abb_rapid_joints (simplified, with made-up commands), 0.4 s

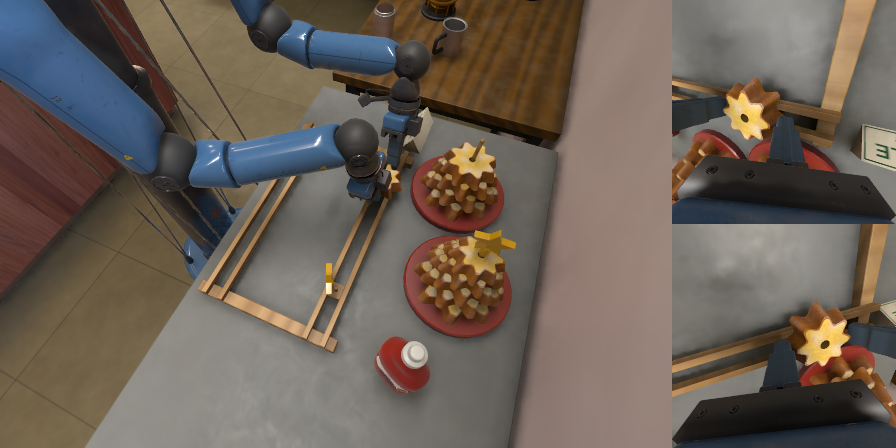R joints -21 9 91 9 -87 29, 500 -22 61, 15 22 -96, 13 96 24, 0. L joints -6 13 83 22 -92 -7, 522 88 59, 3 -38 -92, 25 90 -36, 0. Torso joints 828. Base. Camera 554 -456 712, -16 45 -88, 96 28 -3
T_ROB_R: MoveAbsJ [-20.6,8.9,90.5,8.6,-86.5,29.5], v10, fine, tool0;
T_ROB_R: g_MoveTo 0.0;
T_ROB_L: MoveAbsJ [-5.7,13.1,83.0,22.0,-92.1,-6.9], v10, fine, tool0;
T_ROB_L: g_MoveTo 0.0;
Set_torso [828.5];
Set_base [0.0,0.0,0.0];

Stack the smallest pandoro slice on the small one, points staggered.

T_ROB_R: MoveAbsJ [-21.0,9.2,90.7,8.6,-86.9,29.9], v20, fine, tool0;
T_ROB_L: MoveAbsJ [-6.2,13.0,83.8,22.2,-92.4,-6.3], v20, fine, tool0;
Set_base [0.1,0.2,0.0];
